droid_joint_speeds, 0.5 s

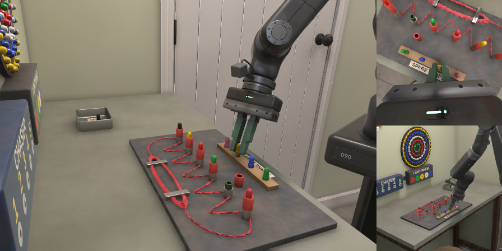R joints 24 35 103 34 23 119, 479 -197 43, 42 5 -91, 11 -99 0, 11. Torso joints 434. Base. Camera 983 146 318, -66 -66 -36, -71 70 3

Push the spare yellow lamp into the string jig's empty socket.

[-0.21, -0.12, -0.14, -0.37, 0.18, 0.53, 1.00, 0.000, 0.000, 0.000, 0.000]
